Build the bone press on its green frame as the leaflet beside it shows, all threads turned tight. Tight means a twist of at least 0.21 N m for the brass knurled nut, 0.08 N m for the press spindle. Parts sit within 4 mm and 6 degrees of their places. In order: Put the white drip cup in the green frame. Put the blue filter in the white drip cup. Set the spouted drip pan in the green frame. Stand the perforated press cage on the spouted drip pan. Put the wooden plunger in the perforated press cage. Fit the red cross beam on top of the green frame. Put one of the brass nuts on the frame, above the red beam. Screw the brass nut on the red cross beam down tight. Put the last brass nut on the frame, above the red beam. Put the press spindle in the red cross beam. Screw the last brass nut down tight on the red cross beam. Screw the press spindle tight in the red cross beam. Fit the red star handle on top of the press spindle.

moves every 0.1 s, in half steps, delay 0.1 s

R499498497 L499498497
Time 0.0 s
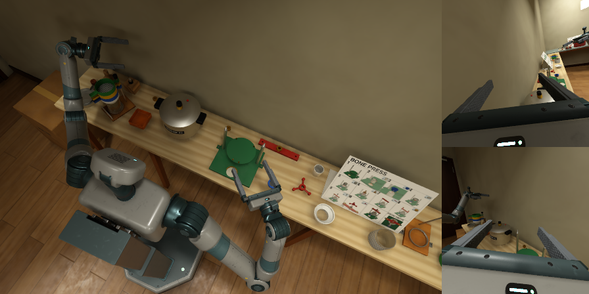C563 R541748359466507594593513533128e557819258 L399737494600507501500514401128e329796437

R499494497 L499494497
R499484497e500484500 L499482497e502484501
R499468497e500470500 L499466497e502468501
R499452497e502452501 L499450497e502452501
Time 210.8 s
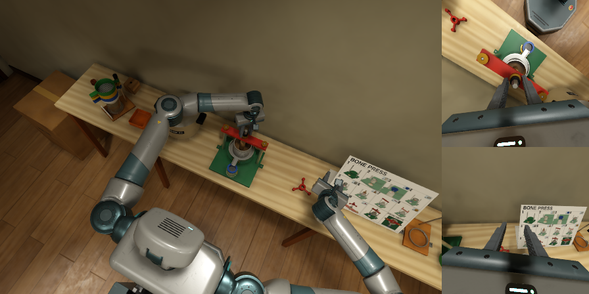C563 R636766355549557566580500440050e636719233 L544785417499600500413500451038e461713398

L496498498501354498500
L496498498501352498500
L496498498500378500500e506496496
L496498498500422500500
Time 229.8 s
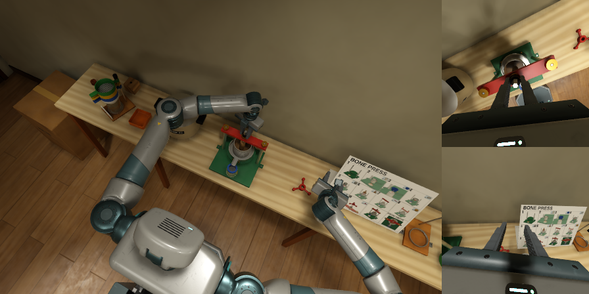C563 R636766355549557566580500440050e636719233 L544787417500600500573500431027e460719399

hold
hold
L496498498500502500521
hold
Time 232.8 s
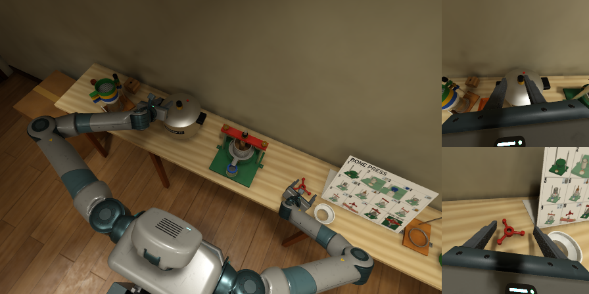C563 R629833365559557558570500429103e631750266 L446766449523558578596500471048e348723376

L499498497
hold
L499498497501500498500
hold
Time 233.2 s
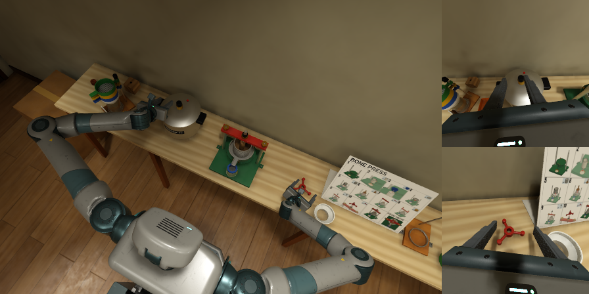C563 R629833365559557558570500429103e631750266 L446766449523558578596500471048e348723376

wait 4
R501500498 L501498498
R503500499
hold
L502498496
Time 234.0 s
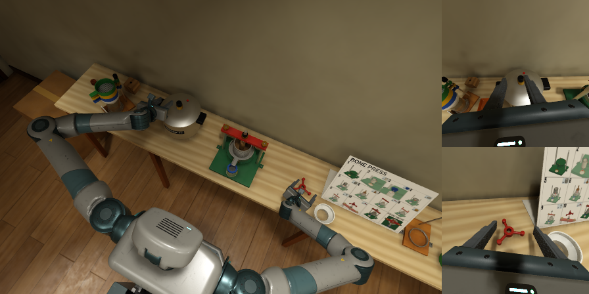C563 R630833365559557558570500429103e631750266 L446766449524558578596500471048e348723376

hold
hold
hold
R507522504
R514546511
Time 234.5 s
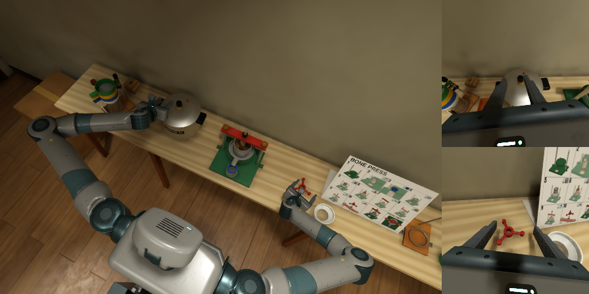C563 R630834365559557558570500429103e631750266 L447766449524558578596500471048e348723376

R521562517
R523562518500500500489
R519554516
R514544511
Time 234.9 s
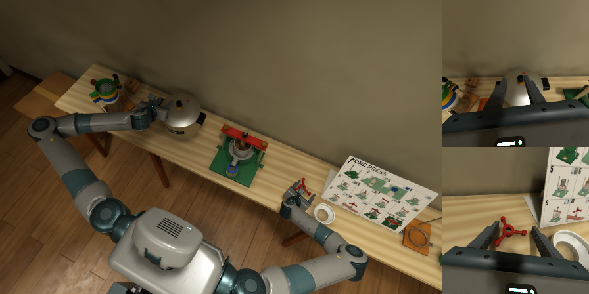C563 R634844368559557557570500429092e629756270 L447766449523558578596500471048e348723376

R507528508
hold
hold
R501500498500500500460
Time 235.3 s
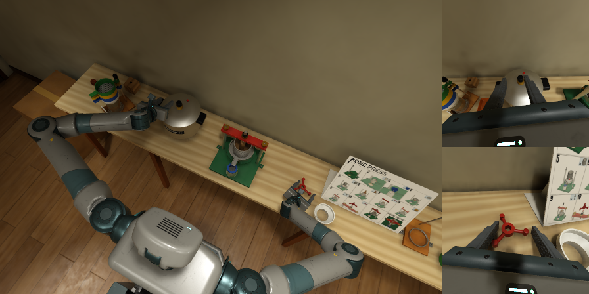C563 R635848369559557557570500429092e628758271 L447766449524558578596500471048e348723376

R501500498500500500460
R501500498500500500460
R499500497500500500490
R499498497500500500490
R499498497500500500490
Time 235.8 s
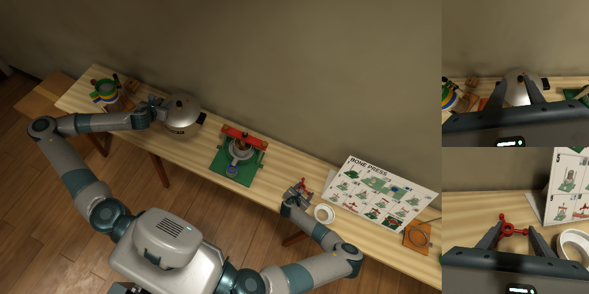C563 R635848369559557557570500429073e628758271 L447766449524558578596500471048e348723376

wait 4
R501472498
R501448498e512466497
R501428498
R499428497
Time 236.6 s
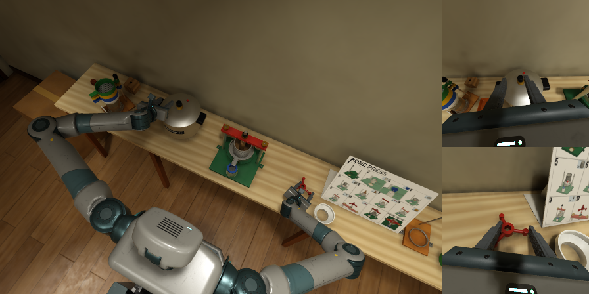C563 R635843369559557557570500429073e629754270 L447766449524558578596500471048e348723376

R499448497
hold
R500488500
hold
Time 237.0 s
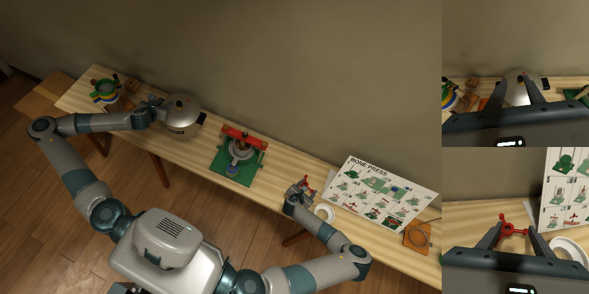C563 R635836369559557557570500429073e631750269 L447766449524558578596500471048e348723376

hold
hold
R480470508500498500500
R461442521500496500500
